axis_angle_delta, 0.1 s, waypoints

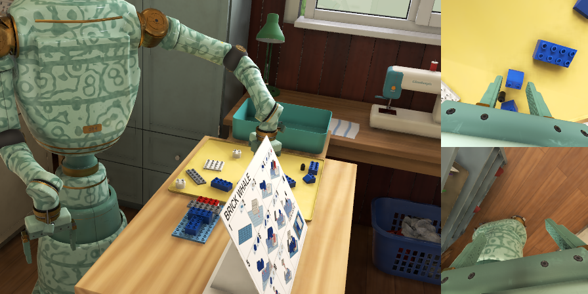R 358 -203 713, 0 0 -100, 0 -100 0, 110. L 421 474 843, 0 0 -100, 100 2 0, 45. Base. Camera 1485 -445 1579, -74 52 -43, 55 84 7

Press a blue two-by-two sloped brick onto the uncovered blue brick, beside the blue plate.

right position: 0.0 0.0 0.0
left position: 0.0 0.0 -1.7; rotation: -0.51 -0.72 -0.48 0.4
base: 0.0 0.0 0.0
